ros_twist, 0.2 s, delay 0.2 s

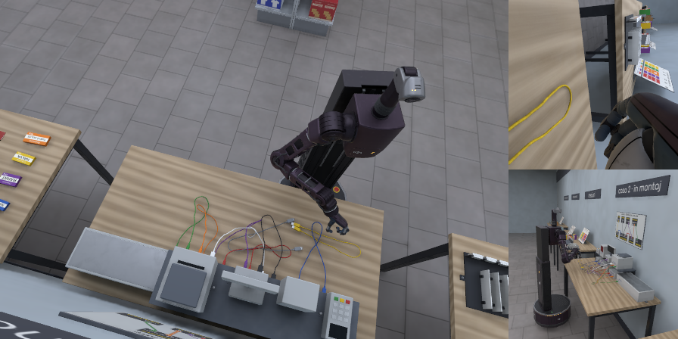R 398 -76 901, 68 -12 -73, 18 98 0, 19, tips 14 17 90, 14 62 91, 5 36 62, -8 34 55, -18 33 50. Base. Camera 710 -516 2210, -43 5 -90, 0 100 6

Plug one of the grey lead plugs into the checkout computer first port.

twist: {linear: {x: -0.003, y: 0.010, z: 0.002}, angular: {x: -0.01, y: -0.01, z: 0.00}}
gripper: {position: 0.020}
thumb: {thumb_x: 0.000, thumb_y: 0.000, thumb_z: 0.000}
index: {index_x: 0.000, index_y: 0.000, index_z: 0.000}
middle: {middle_x: 0.000, middle_y: 0.000, middle_z: 0.000}
ring: {ring_x: 0.000, ring_y: 0.000, ring_z: 0.000}
little: {little_x: 0.000, little_y: 0.000, little_z: 0.000}
cmd_vel: {linear: {x: 0.016, y: -0.086}, angular: {z: 0.04}}
